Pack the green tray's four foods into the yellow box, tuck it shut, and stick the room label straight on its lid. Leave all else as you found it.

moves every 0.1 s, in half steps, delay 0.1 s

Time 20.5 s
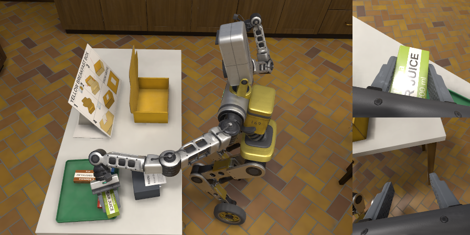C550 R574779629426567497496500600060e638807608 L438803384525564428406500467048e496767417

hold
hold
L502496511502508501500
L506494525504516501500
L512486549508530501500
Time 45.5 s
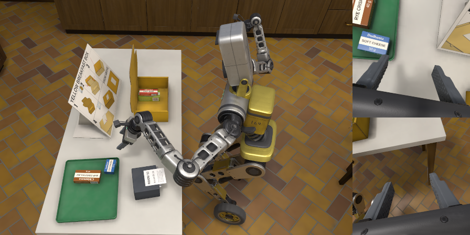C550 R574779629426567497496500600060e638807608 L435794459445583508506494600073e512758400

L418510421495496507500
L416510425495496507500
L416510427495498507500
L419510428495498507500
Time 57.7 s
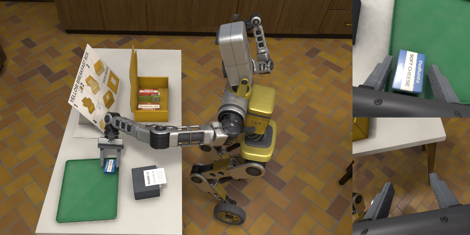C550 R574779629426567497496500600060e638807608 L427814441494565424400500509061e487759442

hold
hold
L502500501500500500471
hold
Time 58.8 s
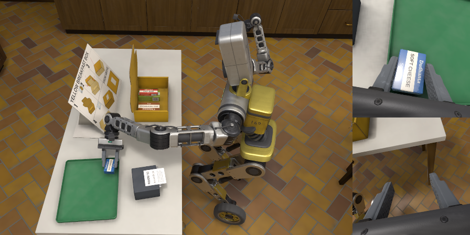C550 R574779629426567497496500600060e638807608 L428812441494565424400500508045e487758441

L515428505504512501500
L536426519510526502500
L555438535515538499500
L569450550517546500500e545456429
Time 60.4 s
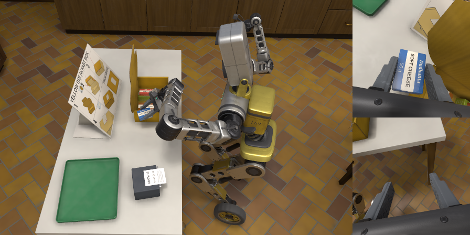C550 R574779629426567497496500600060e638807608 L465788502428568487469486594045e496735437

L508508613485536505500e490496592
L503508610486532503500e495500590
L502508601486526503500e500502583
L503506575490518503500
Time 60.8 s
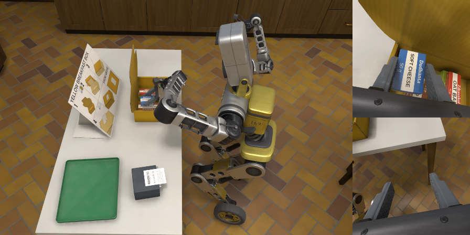C550 R574779629426567497496500600060e638807608 L466790526424565498493496600045e494734457

L504502548495512502500
L503500522
hold
L500500500
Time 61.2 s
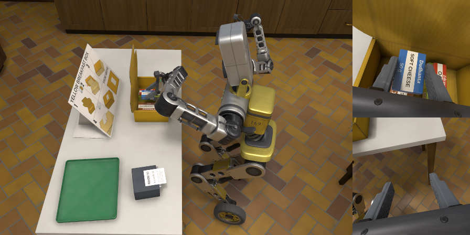C550 R574779629426567497496500600060e638807608 L467790535423564501501500600045e494735467

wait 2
L498508499
L496518501498500499500
L491536501
L487552500
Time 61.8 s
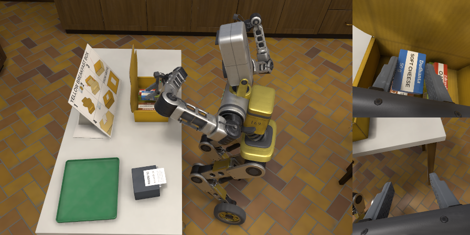C550 R574779629426567497496500600060e638807608 L466793535423564500501501600045e493737468

L487560500
L490556498
L494546500
L498536499
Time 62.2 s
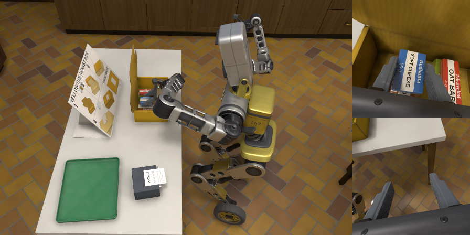C550 R574779629426567497496500600060e638807608 L464805535423564500501501600045e491743470

L500524500e498506506
L500514500500500500510
hold
hold
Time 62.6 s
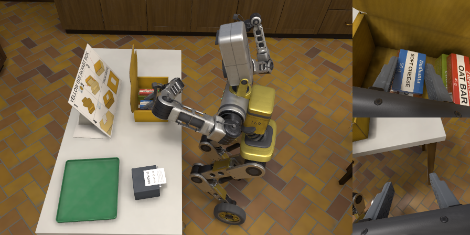C550 R574779629426567497496500600060e638807608 L463809535423564500501501600055e490744471

hold
L500500500
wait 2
L503490499
L504474499
L508450501
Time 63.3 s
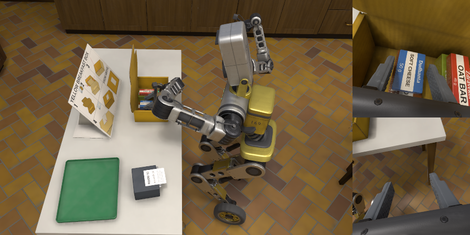C550 R574779629426567497496500600060e638807608 L464808535423564500501501600055e490744470

L510432502503500499500
L508424501
L503426499
L500442500
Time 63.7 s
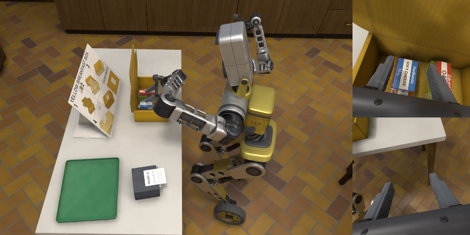C550 R574779629426567497496500600060e638807608 L465792535424565501501499600055e493736466

L500464500
L500484500e509486499
Le506490502
hold
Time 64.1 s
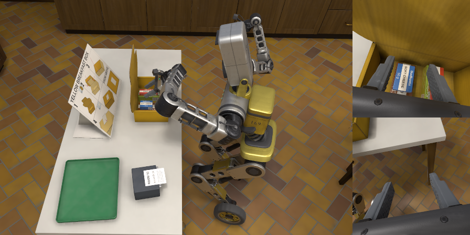C550 R574779629426567497496500600060e638807608 L465787535424565501501500600055e495733466

hold
hold
L500500500
B498500504
B493500517
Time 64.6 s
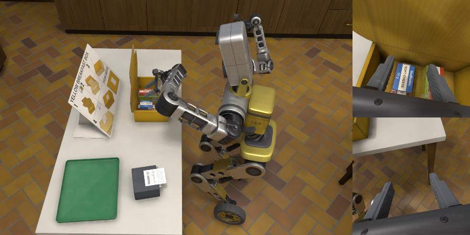C550 R574779629426567497495500600060e638807608 L466787534424565501501500600055e495733465

B487500534
L501498496 B481499550
R498500499 B476499560
R498500499 B474498566
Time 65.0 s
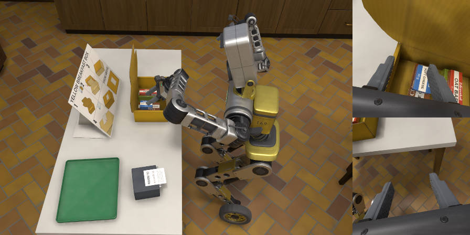C550 R566779625427567489485500599060e634807611 L469787519424565492490499599055e503733456

L500500500 B475498565
B478499558
B483500545
B489500529
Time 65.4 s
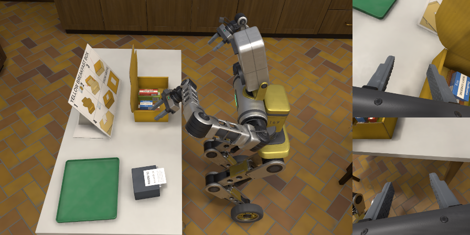C550 R555779617430567476467500594060e624807615 L479787495427565479472499596055e524733439

hold
R501500503 L499500504
hold
R502500501
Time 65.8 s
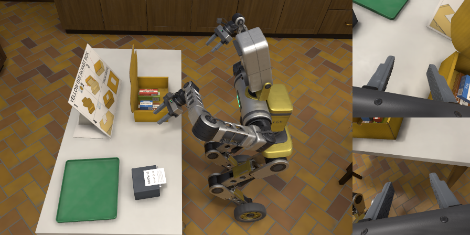C550 R553779615431567473464500593060e621807616 L480787491427565476469499595055e530733435

hold
hold
R498500499
R486506497499500504500e513500494 L493498502499506497500
R470514495499500508500e526500486 L484494503499516496500
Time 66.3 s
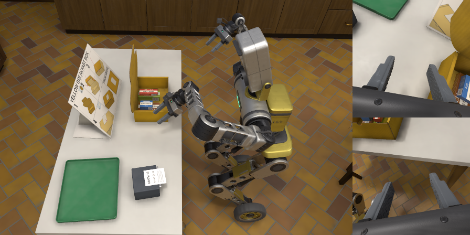C550 R553779615430567473464500593060e621807616 L480787491427565477469500595055e530733435

R447532494496502516500e535510472 L473490505499530491500
R426546493495502526500e525532460 L461488509498540489503
R414558492495502532500 L454486511497548486500
R410564491494500534500 L454486511497552484500
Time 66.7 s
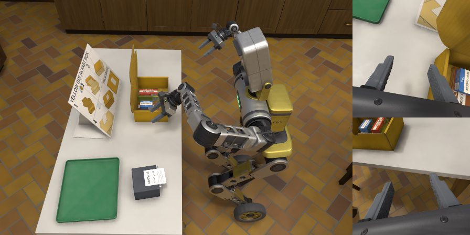C550 R540787614422556472465498594060e626809611 L474785493429570492492503600058e531734429

R409564488497500533500 L454486509497552484500
R406560490497500531500 L457484508497552486500
R402556488499498527500 L464486506497554486500
R398550487500496523500 L468486506498554487500
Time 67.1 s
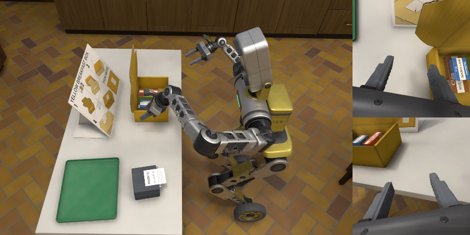C550 R518801611411534470465492593060e619824600 L464781495441579519535503594058e531740421

R395540484505496517500 L475488504498552489500
R394530481507496509500 L482490502497548490500
R391512478509494499500 L491494501496536492500
R392496476511492487500 L495498502498522495500
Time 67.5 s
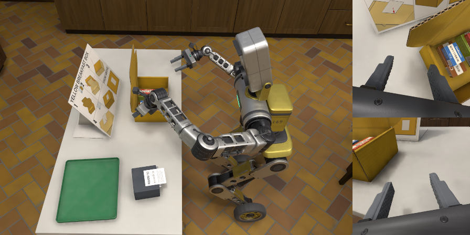C550 R495808607410529467462486591060e605826604 L460779495457583535564500577058e529745421

R397476474514490478500 L499500502499512497500
R408462473517490470500
R433458480515492469500
R455462488511494474500
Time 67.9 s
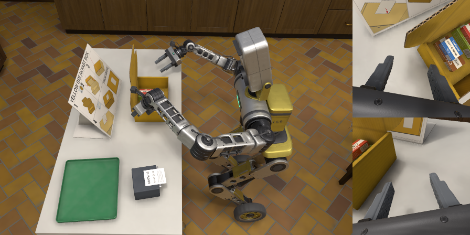C550 R476802601420549465452484586060e584809621 L459779495460584537568500574058e528746422

R465464490509494476500e438416535
R467464490511494476500e438418524
R473462492511496476500e432436507
R475462493509494476500e424462487
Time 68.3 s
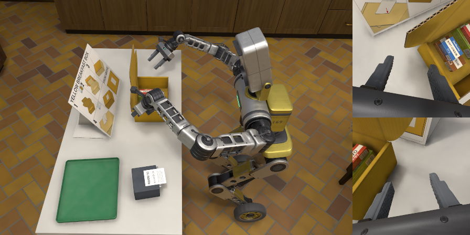C550 R469794599432565466446487583060e570793626 L459779495460584537568500574058e528746422

R476462491507494475500
R476460489509494476500
R475452487510492472500
R471444485512490466500
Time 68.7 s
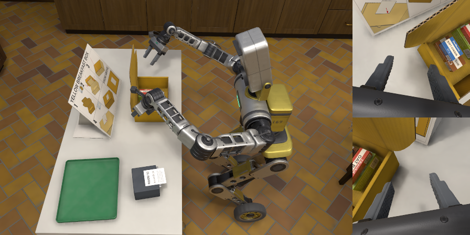C550 R465787597445577467441492580060e557788621 L459779496460584537568500574058e528746422

R473448486512488468500
R481462489509490476500
R489480496505494485500
R494492498
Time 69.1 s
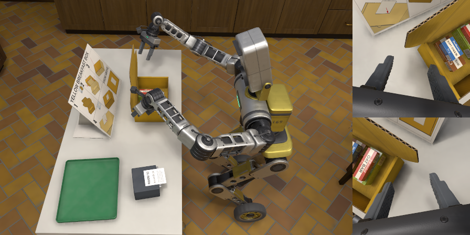C550 R460778594465588469434500575060e538774609 L459779495460584537568500574058e528746422

hold
R500500500
hold
R495502496 L494502504500500500504
R487508489501500503500 L485508512
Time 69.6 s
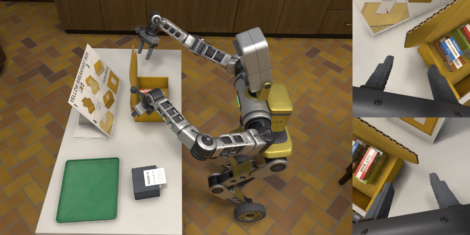C550 R460778594466589469433501575060e536772608 L459779495460584537568500574058e528746422

R475514480 L475514521500498500500
R466520475 L466520530
R465520473500502500485 L465520532500500500486
R471520475 L469518527
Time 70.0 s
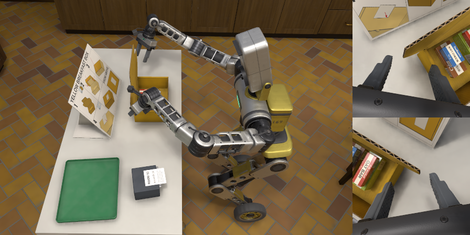C550 R454781590466589470433500575056e533772604 L454782500460584536567500574062e525748431

R483512483501502503484 L483512517502498501476
R499506496502502501500 L500504506
R515502499500504500492 L515502501499494502490
R524502498498506499500 L521502501500492500500
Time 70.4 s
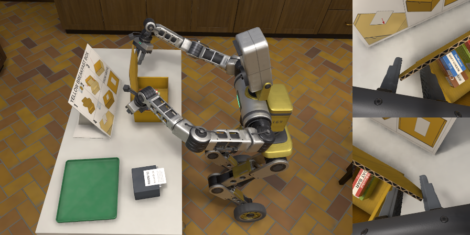C550 R452783588465589471435499576029e532773603 L451784503459584537567500575031e524749433

R528502493500510500493 L528500506500490500492
R531502490500514500500 L533500510500486500500
R530502487500520500493 L531500513500480500494
R530500481498522499500 L529498519500478500500
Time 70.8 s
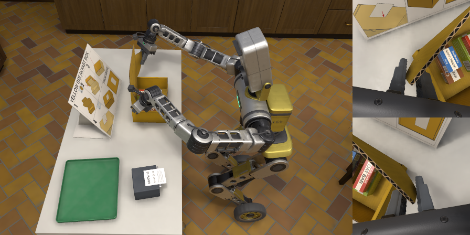C550 R458783586462589474442499581013e537778608 L457785504456584532559500581013e526746430

R526500480500524500496 L525498520500476500497e508470513
R523500477499524502500 L525498524501476503497
R521502476500526506500 L523500523501474504500
R520504475499526508495 L521502525502474507495
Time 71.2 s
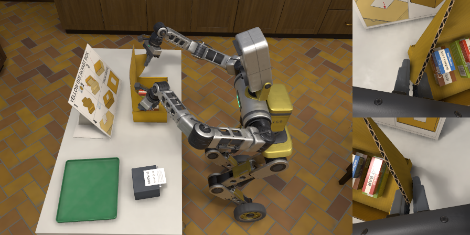C550 R463784582457588481457499590007e540781611 L462785508450583524544500590006e527740434

R517506476498530510494 L517504523500470511500
R513508481498534510500 L512506519502466511500
R511508483497534514500 L513506517503466514500
R511510483496534516500 L511508517505466517500
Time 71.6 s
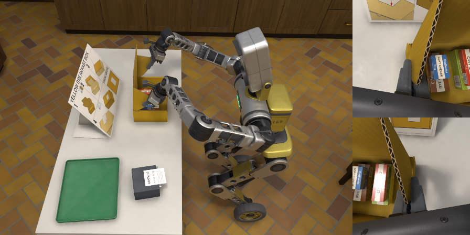C550 R467785577447584491479498598003e543785613 L465786513439579512522502598002e528736441

R512512485495532519500 L512510515506468519500
R511514487494526521500 L512512513505474521500
R512516491496520524500 L512514509504480525500
R512520496498512529500 L511518506502488529500
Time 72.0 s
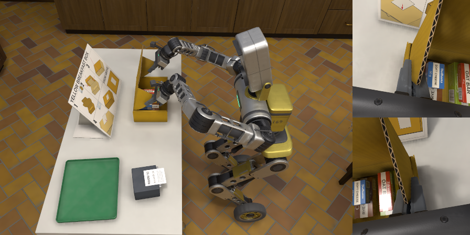C550 R469787574434575500501500600003e548790615 L468788515427568500501500600002e528735449

R513522500500504530500 L512518502502496530500
R512520502502500529500 L511518500500500530500
R510520502503498527500 L509518499499502527500
R508518503504496525500 L507516498498504525500
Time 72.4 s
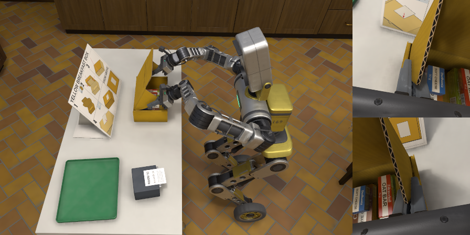C550 R471791574420560502503502600003e557793620 L470792516415553499498499600002e528735451

R506514502504496518500 L507512498498504518500e500502513
hold
hold
hold
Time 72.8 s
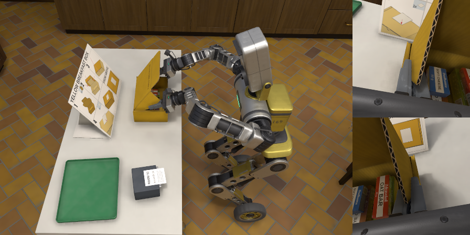C550 R472794574413549500500500600003e565794623 L471794516409541500501500600002e528736453

R500500500500502500528
hold
hold
R500500500502500501500
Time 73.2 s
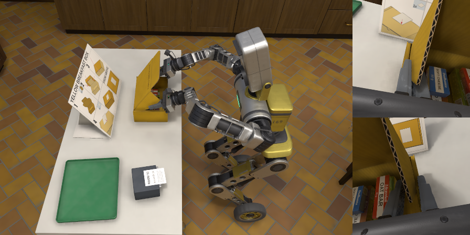C550 R472794574413550501501500600031e565794623 L471794516409541500500500600002e528736453

R504500499504496501500
R514498503506490500500
R530496506513480498500
R548492509520470499500
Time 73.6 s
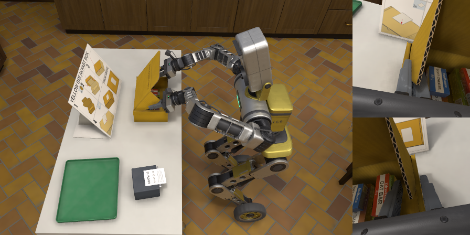C550 R474794574413549499498498600031e567793624 L471794516409542500500500600002e528736453

R558490510522462497503
R556486510520458497500
R549482511515458495507e593344512
R530470517507464492500e566378494 L500500500501500503500
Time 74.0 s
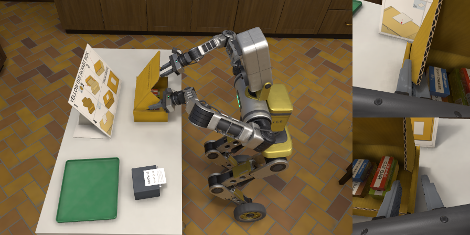C550 R486791577417553482469482593039e589763633 L471794516409542500500500600002e528736453

R507456528498470493500e539444493
R494450528496472492500e513498500
R487442525494470494504e487538506
R477432522495466492500e442586507
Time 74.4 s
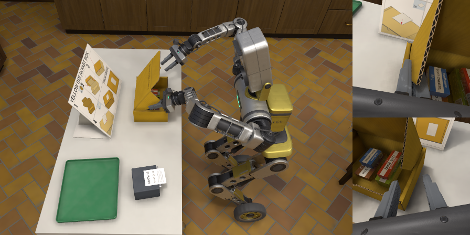C550 R487782582425557465448484584043e592758632 L471794516409541500500500600002e528736453

R470424523495464492505e393618497
R463422519494464494500e355614471
R456422510496464494505e332570446
R451424499498464493500e333518427
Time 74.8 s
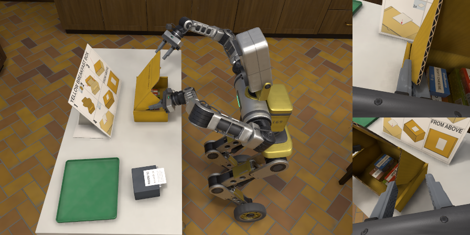C550 R481766587440558444428491568053e565779627 L471794516409541500500500600002e528736453

R448422485505462493500e351464419
R446428466508460495505
R449438441514456497500e403396416 Le500502500
R458456421518454496500e429396413
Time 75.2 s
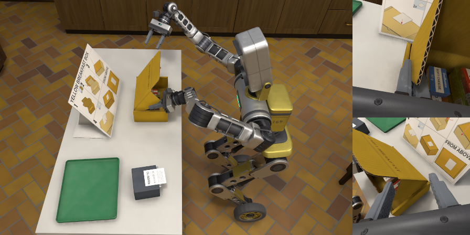C550 R470750582462561431410493544058e538766610 L471794516409541500500500600002e528736453

R475482404523454495500e450410420
R497510403523458495500e470444442
R520530422517464495500e489486477
R537540450510474497500e505516515
